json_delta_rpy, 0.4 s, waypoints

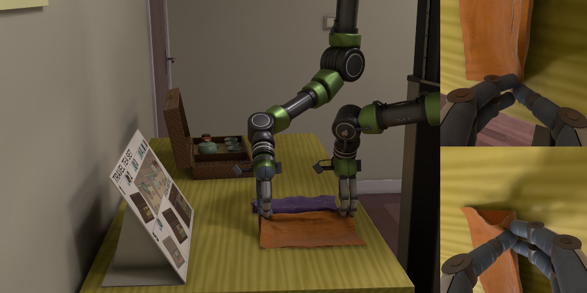R 433 8 53, 8 30 -95, -26 -91 -31, 0, tips 0 -6 145, 12 5 147, -12 5 147. L 231 69 53, 8 31 -95, -26 -91 -32, 0, tips 0 8 145, 12 -4 147, -12 -5 147. Base. Camera 907 1259 619, -26 -92 -27, -96 28 -3

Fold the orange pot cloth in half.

{"right": {"position": {"x": -13.2, "y": -47.3, "z": -24.4}, "rotation": {"roll": 9.4, "pitch": -2.9, "yaw": -0.7}, "thumb": {"thumb_x": 0.0, "thumb_y": 15.1, "thumb_z": -7.3}, "index": {"index_x": 0.0, "index_y": -11.2, "index_z": -5.5}, "middle": {"middle_x": 0.0, "middle_y": -10.9, "middle_z": -5.3}}, "left": {"position": {"x": -14.8, "y": -49.2, "z": -23.5}, "rotation": {"roll": 8.5, "pitch": -2.7, "yaw": -0.2}, "thumb": {"thumb_x": 0.0, "thumb_y": -15.4, "thumb_z": -7.5}, "index": {"index_x": 0.0, "index_y": 11.6, "index_z": -5.2}, "middle": {"middle_x": 0.0, "middle_y": 12.9, "middle_z": -5.6}}, "base": {"forward": -0.2, "left": -0.7, "turn_left": 0.0}}
